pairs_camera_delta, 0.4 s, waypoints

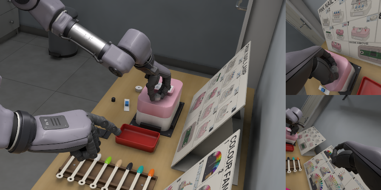R -96 107 693, 35 66 66, 83 -54 11, 0, tips 32 78 95, 26 110 122, 5 41 64, -11 37 59, -27 36 54. L 43 3 1216, -10 85 52, -73 29 -62, 18, tips 14 -31 124, 22 -64 125, 5 -64 125, -12 -43 56, -28 -40 51. Base. Camera 759, 10 -84 -53

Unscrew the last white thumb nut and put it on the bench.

R: position x=+0 y=+0 z=+0 rotation rx=+0.1 ry=+0.0 rz=+0.0 thumb thumb_x=+0 thumb_y=+1 thumb_z=+0 index index_x=+0 index_y=+0 index_z=+0 middle middle_x=+0 middle_y=+0 middle_z=+0 ring ring_x=+0 ring_y=+0 ring_z=+0 little little_x=+0 little_y=+0 little_z=+0 | L: position x=+1 y=+0 z=+1 rotation rx=+5.5 ry=-41.5 rz=-25.8 grip=-15 thumb thumb_x=+4 thumb_y=-26 thumb_z=-10 index index_x=-1 index_y=+13 index_z=-4 middle middle_x=+0 middle_y=+12 middle_z=-5 ring ring_x=+0 ring_y=+0 ring_z=+0 little little_x=+0 little_y=+0 little_z=+0 | base forward=+0 left=+0 turn_left=+0.0
